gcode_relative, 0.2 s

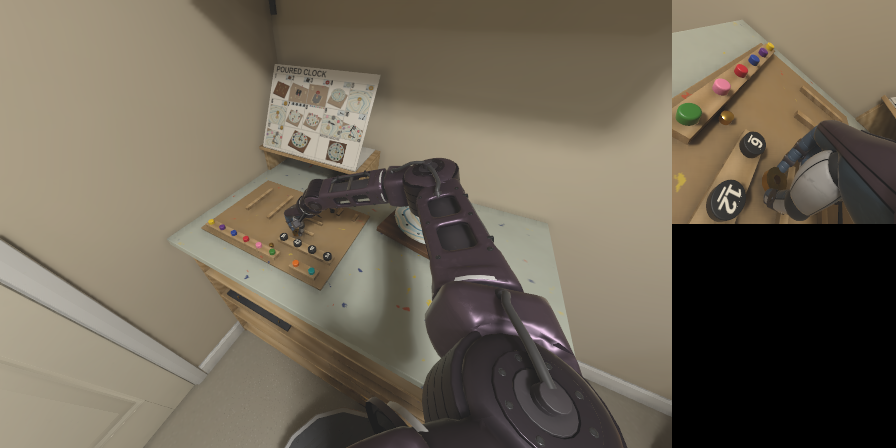R 604 -222 26, 0 0 -100, 96 29 0, 10, tips 13 23 104, 13 55 105, 6 36 54, -8 33 49, -18 33 44. Base. Head -34 44. Camera 120 -49 531, 60 -40 -69, -56 -83 0

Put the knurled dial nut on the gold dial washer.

G91 G1 X-4.5 Y-6.9 Z27.3 A0.0 B0.1 C-1.5 S0.0
M100 (middle) 0.0 1.0 -0.5
M100 (ring) 0.0 1.0 -1.6
M100 (little) -0.4 1.0 -0.5
